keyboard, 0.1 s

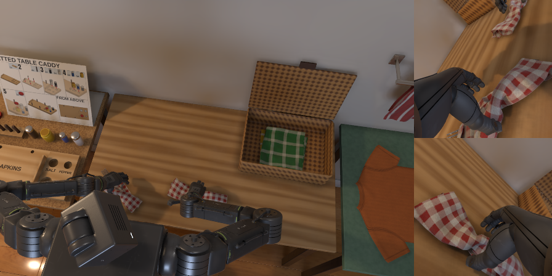R -45 1389 439, 0 100 0, 24 0 97, 57, tips 13 5 104, 18 74 105, 3 74 105, -11 74 102, -23 76 92. L -363 1388 469, 0 100 0, -76 0 -65, 67, tips 13 0 104, 18 -79 106, 3 -79 105, -11 -80 102, -22 -78 90. Base. Camera 1420, 1 89 45, 100 -1 0

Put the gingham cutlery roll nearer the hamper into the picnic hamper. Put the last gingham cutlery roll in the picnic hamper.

R> a1 f3 x1 L> a1 f4 w1
